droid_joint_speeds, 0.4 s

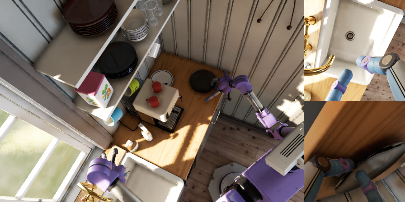R joints 15 7 107 50 -98 14, 691 -227 958, 63 24 -74, 69 26 68, 11, tips 0 -14 177, 145 0 159, 0 17 179, -146 0 158. L joints 1 131 71 -98 130 -151, 432 662 1404, 0 0 -100, 0 -100 0, 17, tips 0 19 179, 146 0 158, 0 -18 179, -146 0 157. Camera 133 460 2530, 43 -13 -89, -57 -81 -15

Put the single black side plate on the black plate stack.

[0.05, -0.04, -0.06, -0.04, 0.01, -0.03, 0.91, 0.000, -0.006, 0.002, 0.000, 0.000, 0.000, 0.000, -0.004, -0.001, 0.000, 0.000, 0.000, 0.00, 0.00, 0.00, 0.00, 0.00, 0.00, 0.91, 0.000, 0.000, 0.000, 0.000, 0.000, 0.000, 0.000, 0.000, 0.000, 0.000, 0.000, 0.000]
